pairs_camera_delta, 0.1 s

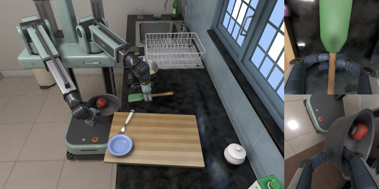R -264 144 1134, 10 26 96, 22 -95 23, 0, tips 0 -9 144, 12 9 146, -12 8 146. L 43 15 1145, 18 58 79, 1 -81 59, 9, tips 0 15 129, 12 -11 130, -12 -11 130. Camera 1689, -1 -73 -69

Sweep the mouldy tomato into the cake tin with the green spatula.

R: position x=+0 y=-1 z=-1 rotation rx=+0.9 ry=+0.1 rz=-0.1 grip=-1 thumb thumb_x=+0 thumb_y=+21 thumb_z=-10 index index_x=+0 index_y=-29 index_z=-20 middle middle_x=+0 middle_y=-26 middle_z=-16 | L: position x=+6 y=-5 z=+0 rotation rx=-0.2 ry=+0.0 rz=+0.0 grip=-9 thumb thumb_x=+0 thumb_y=-17 thumb_z=-10 index index_x=+0 index_y=+16 index_z=-11 middle middle_x=+0 middle_y=+16 middle_z=-9
